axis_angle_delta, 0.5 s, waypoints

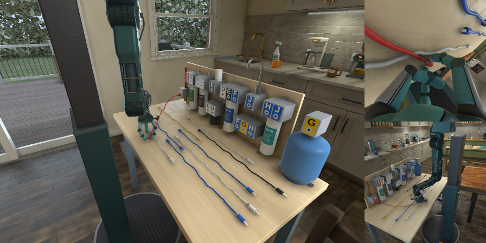R 165 126 8, -17 -64 -75, -19 -72 67, 34, tips 0 29 107, 20 12 153, -20 12 153. Base. Camera -134 -735 579, 47 75 -46, 85 -53 0

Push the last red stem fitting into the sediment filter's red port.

position: 0.0 0.0 0.0; gripper: 0.7; thumb: 0.0 0.0 0.0; index: -2.9 -1.8 -1.6; middle: 3.0 -1.7 -1.7
base: 0.0 0.0 0.0
